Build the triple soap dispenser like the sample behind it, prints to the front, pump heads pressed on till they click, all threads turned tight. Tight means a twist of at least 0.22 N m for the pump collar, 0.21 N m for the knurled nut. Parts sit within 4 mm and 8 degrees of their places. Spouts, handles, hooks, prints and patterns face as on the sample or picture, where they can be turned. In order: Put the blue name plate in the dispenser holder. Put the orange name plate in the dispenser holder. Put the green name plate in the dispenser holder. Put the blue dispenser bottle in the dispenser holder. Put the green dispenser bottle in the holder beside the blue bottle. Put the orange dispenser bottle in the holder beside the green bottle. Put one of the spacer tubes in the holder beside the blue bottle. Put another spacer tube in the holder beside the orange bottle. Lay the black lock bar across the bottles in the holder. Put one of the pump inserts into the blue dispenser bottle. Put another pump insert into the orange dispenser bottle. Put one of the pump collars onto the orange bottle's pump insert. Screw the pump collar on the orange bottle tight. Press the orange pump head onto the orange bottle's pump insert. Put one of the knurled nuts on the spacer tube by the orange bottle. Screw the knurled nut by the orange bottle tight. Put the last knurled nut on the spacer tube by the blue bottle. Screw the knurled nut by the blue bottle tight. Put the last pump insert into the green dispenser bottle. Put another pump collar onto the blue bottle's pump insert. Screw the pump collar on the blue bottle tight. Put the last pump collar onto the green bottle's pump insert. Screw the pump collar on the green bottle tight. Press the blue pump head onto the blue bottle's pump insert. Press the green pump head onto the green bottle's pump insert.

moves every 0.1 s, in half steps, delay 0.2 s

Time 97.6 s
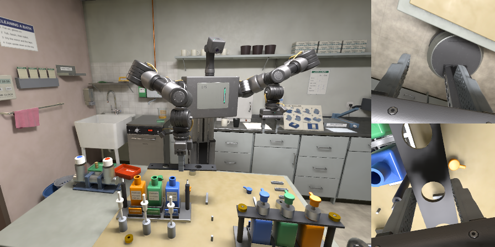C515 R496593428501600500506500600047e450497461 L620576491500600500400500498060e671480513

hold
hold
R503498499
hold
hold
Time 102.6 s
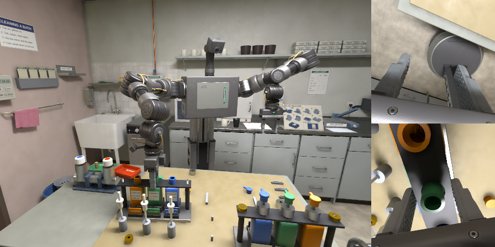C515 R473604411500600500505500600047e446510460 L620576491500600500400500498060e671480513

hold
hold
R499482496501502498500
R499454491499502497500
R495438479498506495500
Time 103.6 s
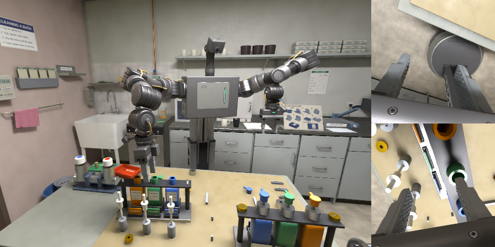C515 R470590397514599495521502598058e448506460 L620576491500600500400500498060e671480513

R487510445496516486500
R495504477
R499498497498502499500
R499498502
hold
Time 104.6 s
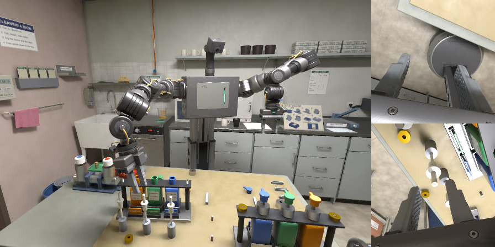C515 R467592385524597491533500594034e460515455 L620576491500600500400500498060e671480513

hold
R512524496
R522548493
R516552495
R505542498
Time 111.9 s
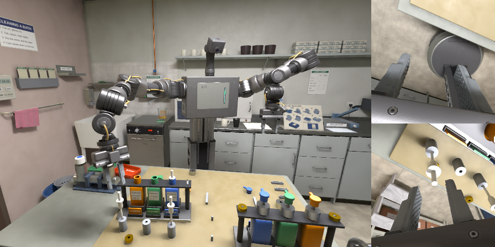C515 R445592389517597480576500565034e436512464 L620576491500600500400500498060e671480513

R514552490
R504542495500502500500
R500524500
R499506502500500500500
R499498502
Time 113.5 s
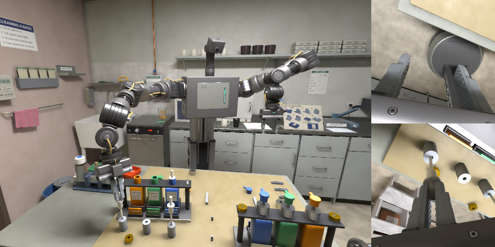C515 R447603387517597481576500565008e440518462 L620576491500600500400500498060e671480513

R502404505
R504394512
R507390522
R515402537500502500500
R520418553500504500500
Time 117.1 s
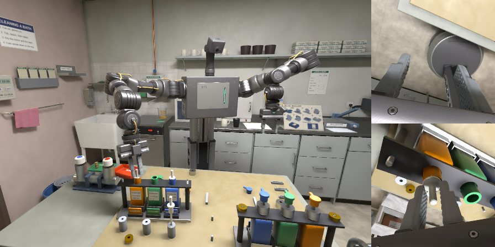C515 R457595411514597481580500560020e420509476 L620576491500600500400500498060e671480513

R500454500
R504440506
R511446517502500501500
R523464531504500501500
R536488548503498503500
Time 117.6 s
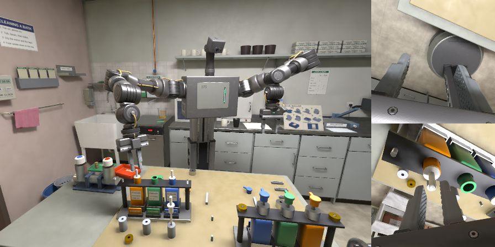C515 R457586412514597481580501560020e419504478 L620576491500600500400500498060e671480513

R551512566505498504538
R564534584507498505500
R570552590507498505500e513510486
R572560593507498505500
R572564593509498505500
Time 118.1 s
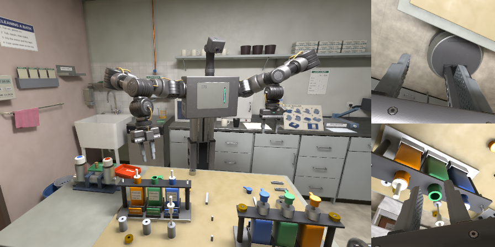C515 R468586427511598485579501561036e419504479 L620576491500600500400500498060e671480513

R570566590509498505500
R570566590507498505500
R569564589507498505500
R568562591507498505500e579538449
R570562592508498503500e596538449
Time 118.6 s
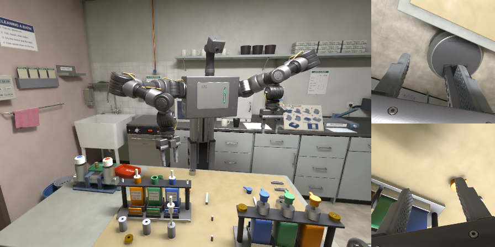C515 R489605454505600492578501563058e433512466 L620576491500600500400500498060e671480513

R570558592508498503500e606544452
R570556592507498505500
R563548581507498505500
R548534563505498504500
R529520540
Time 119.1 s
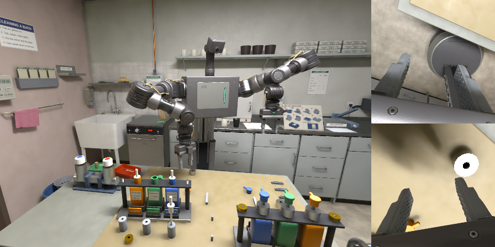C515 R508621479501600498577500564058e463525454 L620576491500600500400500498060e671480513

R511508518
R501502504
hold
hold
hold
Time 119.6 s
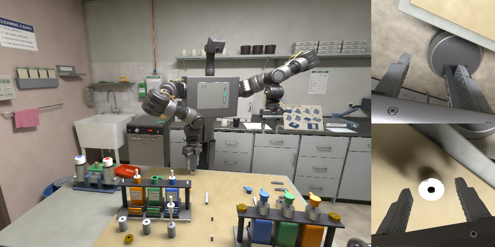C515 R513625486500600499576500565058e471528453 L620576491500600500400500498060e671480513

hold
hold
R501498498
hold
R500500500
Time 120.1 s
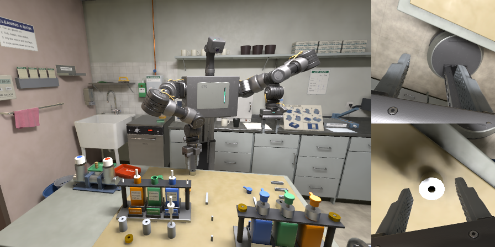C515 R513625486500600500576500565058e470528453 L620576491500600500400500498060e671480513

hold
R500504500
R501522492
R503540486
R501542490
R501534496
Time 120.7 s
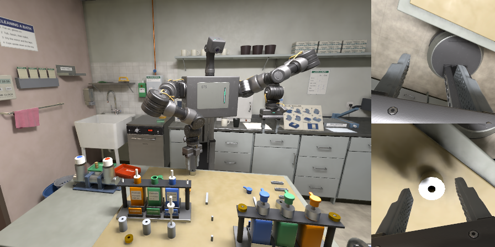C515 R514627485500600499576500565058e470530453 L620576491500600500400500498060e671480513

R500520500
hold
hold
R499498502502498501460
R500500500502500501460
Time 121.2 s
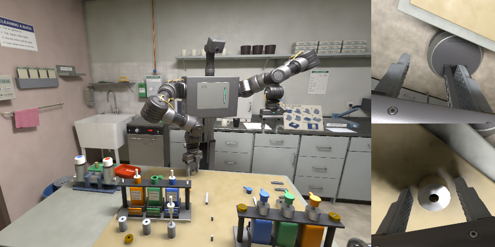C515 R514634484500600500576500565058e469536454 L620576491500600500400500498060e671480513

R500500500500500500460
R502500501500500500460
R500500500500500500460
R500500500
hold
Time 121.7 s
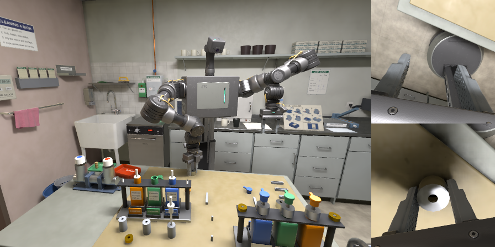C515 R514634484500600500576500565037e469536454 L620576491500600500400500498060e671480513

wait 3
R499500502
hold
hold
R498474499
R496446494500496500500
R481434474500488500500e471432498
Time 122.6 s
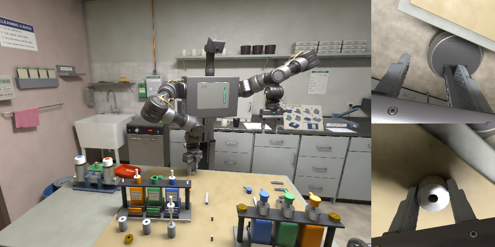C515 R514632484500600500576500565037e469535454 L620576491500600500400500498060e671480513

R463432455500478500500e437426506
R444426434500470500500e411422520
R434420420500464500500e400420531
R432418415500462500500
R430420414500460500500
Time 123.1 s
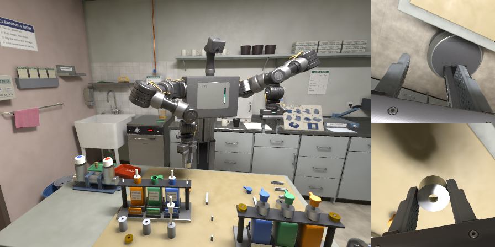C515 R503612470500600500559500580037e451514458 L620576491500600500400500498060e671480513

R430422414499458502500
R431424413499458502500
R428428409499458502500
R425432406500456500500e471460530
R423444406500456500500e487466519
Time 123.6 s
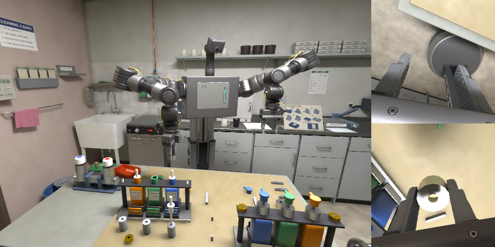C515 R483591446500600500525500597037e432501469 L620576491500600500400500498060e671480513

R419456402499454502500e499476508
R420474400497452501500e515486494
R425494404497454501500
R436512421497462503500
R456522444499474504500
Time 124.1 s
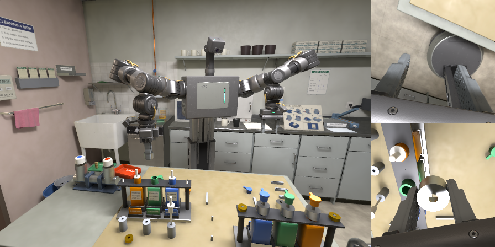C515 R462581420501600501483499598037e432495471 L620576491500600500400500498060e671480513

R476516471499486502500
R494506492
R500502500499498502500
hold
hold
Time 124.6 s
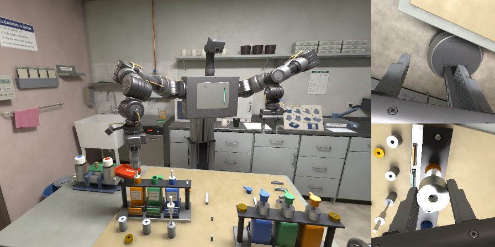C515 R456584412500600500471500596037e436497468 L620576491500600500400500498060e671480513

hold
hold
R501510503
R503518503498500499500
R502526501
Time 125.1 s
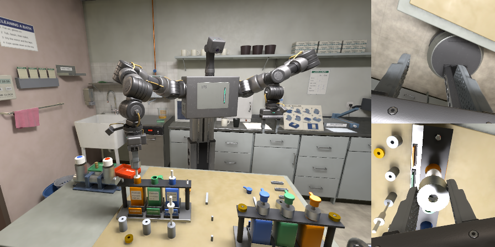C515 R456585412499600500470500595037e436497467 L620576491500600500400500498060e671480513

R500532500
R498534499
R500530500
R502528501
R500522500
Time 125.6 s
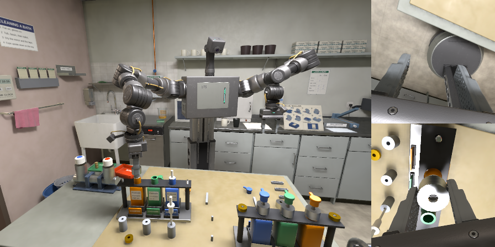C515 R456593412500600500470500595037e436502467 L620576491500600500400500498060e671480513

R499514502
hold
hold
R500498500
R501498498
R501500498
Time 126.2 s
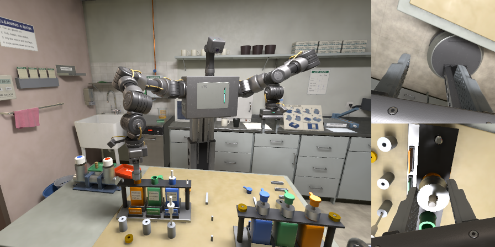C515 R456597412500600499470500595037e436504466 L620576491500600500400500498060e671480513

hold
R500504500
R499508502
R499512502
hold
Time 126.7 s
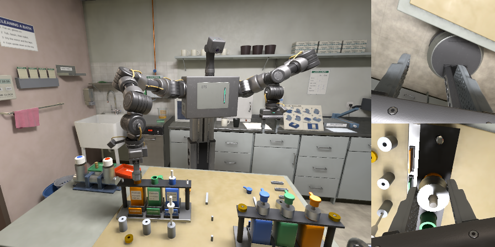C515 R456598412500600499470500595037e436505466 L620576491500600500400500498060e671480513

R500504500
hold
hold
R500504500501516498500
R500504500501536498500
R500504500500564500500
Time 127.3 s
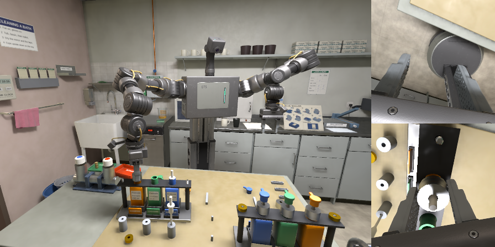C515 R456598412499600500472500596037e436505466 L620576491500600500400500498060e671480513

R500504500500590500500
R499504502498602499500
R500504500498606499500
R500504500498606499500
R498504499501606498500e498512499
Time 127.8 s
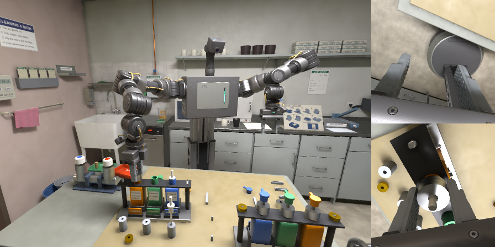C515 R456598412499600500543501590037e435509466 L620576491500600500400500498060e671480513

R498504499500606500500e500500500
R500504500500604500500
R500502500498606499500e497500501
R500502500498604499500
R500502500500604500500e500500500
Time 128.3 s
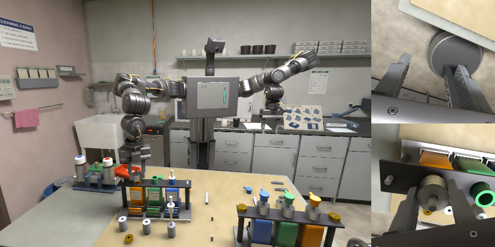C515 R456598412500600500599500514037e434511466 L620576491500600500400500498060e671480513

R498502499500606500500e503498499
R500502500500604500500e503496499
R500502500500602500500
R500502500500604500500e497504501
R498502499500604500500e497498503
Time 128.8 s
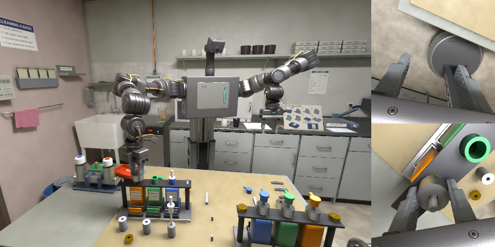C515 R456598412500600500567500425037e434511466 L620576491500600500400500498060e671480513

R498502499500604500500
R500502500500604500500e500500500
R500500500500604500500
R500500500500602500500e503494499
R498500499500602500500
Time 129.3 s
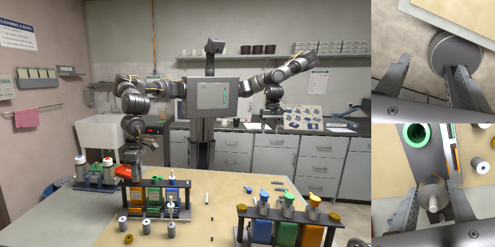C515 R456598412500600500484500401037e434511466 L620576491500600500400500498060e671480513

R500500500500604500500e500500500
R500500500500604500500e500500500
R500500500500604500500e500500500
R500500500500604500500e503498499
R499500502500604500500
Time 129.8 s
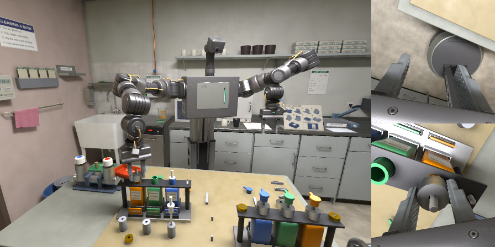C515 R456599412500600500406500467037e434511466 L620576491500600500400500498060e671480513

R499500502500602500500
R500500500500596500500
R500500500500560500500e497502501
R500498500500522500500
hold
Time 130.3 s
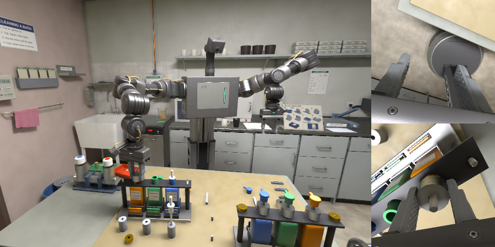C515 R456599412500600500416500555037e434513466 L620576491500600500400500498060e671480513

R500500500
R500500500500500500510
R500500500500500500509
hold
hold
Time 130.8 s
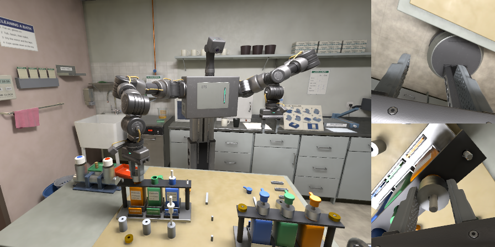C515 R456599412500600500419500558038e434513466 L620576491500600500400500498060e671480513

R499500502498492499500
R499500502500456500500
R500498500500416500500
R501498498500398500500
R500500500500394500500e507480498
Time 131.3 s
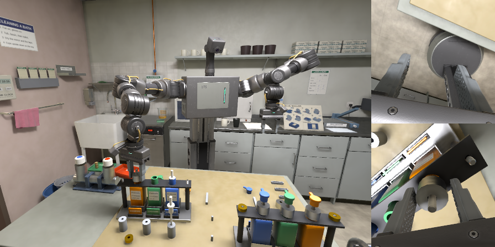C515 R456599412500600500404500529046e434512466 L620576491500600500400500498060e671480513

R502500501500394500500
R502498501500392500500
R499500502499392502500
R500500500499394502500
R500500500500394500500
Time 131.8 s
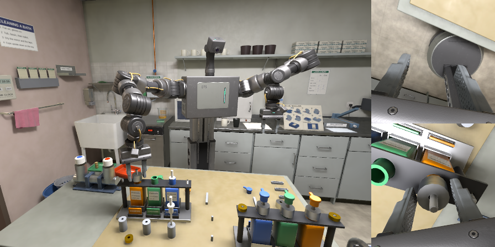C515 R456599412500600500424500435046e435508466 L620576491500600500400500498060e671480513

R500500500500394500500
R500498500500394500500e497502501
R500498500500394500500
R497500501500396500500e497502501
R500500500500394500500e497504501
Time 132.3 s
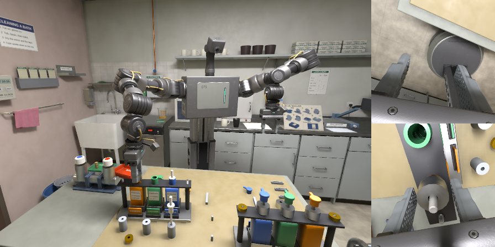C515 R456599412500600500514500401046e436506466 L620576491500600500400500498060e671480513

R500500500499394502500
R500500500499394502500e500500500
R502498501500394500500
R499500502500394500500e495504502
R500500500500394500500
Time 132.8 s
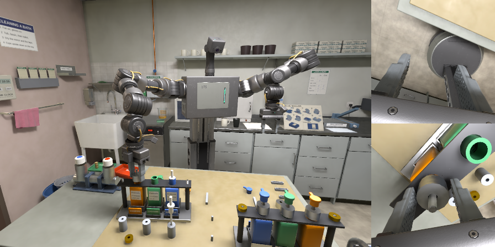C515 R456599412500600500591500459046e436506466 L620576491500600500400500498060e671480513

R500500500500394500500e500500500
R500498500500394500500
R499500502500394500500e497502501
R500500500500392500500
R500500500500392500500e501506498
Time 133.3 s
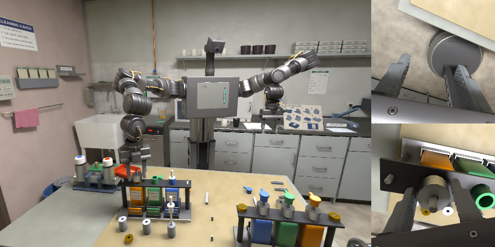C515 R456599412500600500589500546046e436506466 L620576491500600500400500498060e671480513

R500498500500394500500
R499502502500394500500e497502501
R502500501500394500500
R500500500500400500500
R500498500500424500500
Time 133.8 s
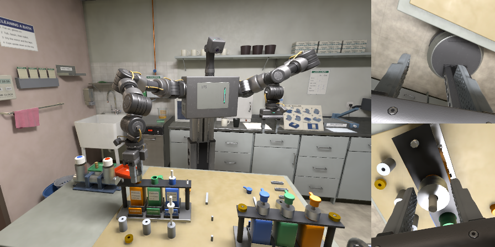C515 R456599412500600500498500600046e436506466 L620576491500600500400500498060e671480513

R499500502499452502500
R500500500500476500500
R500500500
hold
R500500500500502500483
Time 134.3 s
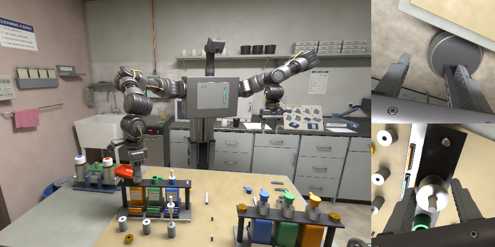C515 R456599412500600500458500591046e437504466 L620576491500600500400500498060e671480513

hold
hold
hold
R500500500500502500500
R500502500500516500500
R500502500498534499500
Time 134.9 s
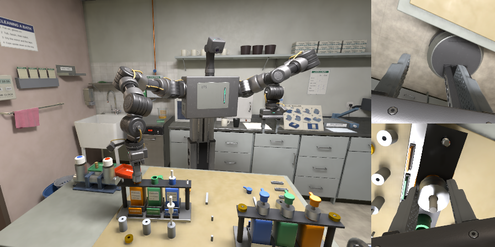C515 R456599412500600500459500591037e437504465 L620576491500600500400500498060e671480513

R500502500498566499500
R500504500500594500500
R500504500500604500500
R500502500500608500500
R500502500500610500500
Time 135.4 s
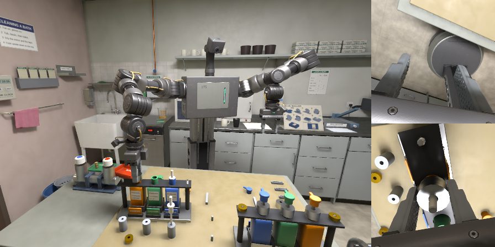C515 R456599412500600500524500597037e435508466 L620576491500600500400500498060e671480513

R500502500498610499500
R500502500498608499500e492508504
R500502500500608500500
R500502500500608500500e500500500
R500502500500608500500
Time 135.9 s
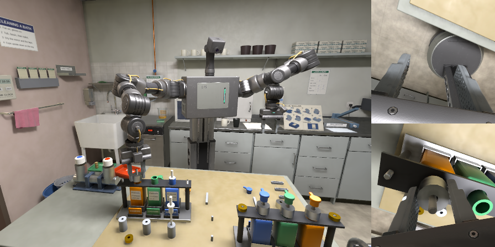C515 R456599412500600500595500530037e434512466 L620576491500600500400500498060e671480513

R500502500500606500500e503496499
R498502499500608500500
R498500499500608500500e500502500
R498500499500608500500e497496503
R500500500500608500500
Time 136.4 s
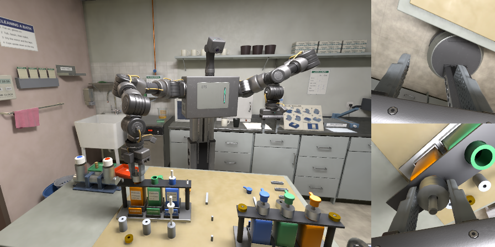C515 R456599412500600500575500434037e434512466 L620576491500600500400500498060e671480513

R500500500500608500500e500498500
R500500500500610500500
R500500500500608500500e500498500
R500500500500608500500
R500500500500608500500e503496499
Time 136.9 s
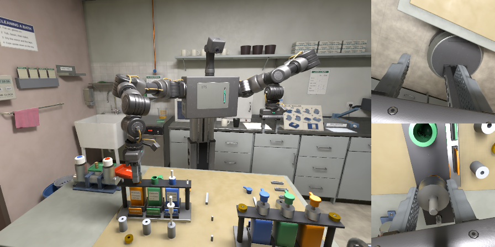C515 R456599412500600500483500401037e434511466 L620576491500600500400500498060e671480513

R500500500500608500500
R499500502500608500500e500498500
R499500502500608500500
R500498500500606500500e500500500
R500500500500608500500e499494502
